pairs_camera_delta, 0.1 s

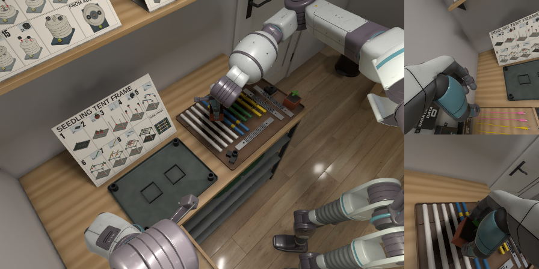R 61 -112 1121, 2 57 82, 0 -82 57, 54, tips 22 19 153, 34 94 155, 9 94 155. L -152 230 534, 1 57 82, 92 32 -23, 36, tips 21 -30 153, 34 -86 155, 9 -86 154. Base. Camera 1003, -1 -57 -82

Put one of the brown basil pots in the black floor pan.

R: position x=-36 y=+38 z=-23 rotation rx=+0.1 ry=+3.9 rz=+5.8 grip=-15 thumb thumb_x=+1 thumb_y=+13 thumb_z=-1 index index_x=-1 index_y=-6 index_z=+0 middle middle_x=+0 middle_y=-6 middle_z=-1 | L: position x=+0 y=+0 z=+0 rotation rx=+0.1 ry=+0.0 rz=+0.0 grip=-1 thumb thumb_x=+0 thumb_y=+0 thumb_z=+0 index index_x=+0 index_y=+0 index_z=-1 middle middle_x=+0 middle_y=+0 middle_z=+0 | base forward=+0 left=+0 turn_left=+0.0
